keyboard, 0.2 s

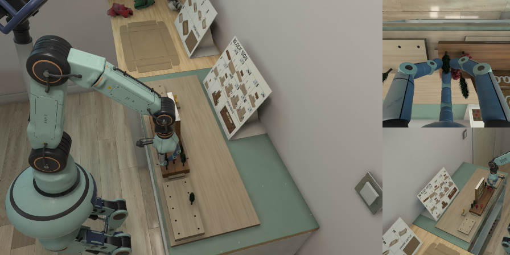R -75 921 664, -1 100 -1, 26 1 96, 14, tips 0 -16 145, 14 7 145, -12 7 145. Base. Camera 1033, 2 74 67, 100 -2 0

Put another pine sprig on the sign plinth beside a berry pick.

> f1 x14 thumb 0 -17 9 index 20 13 15 middle -19 11 14
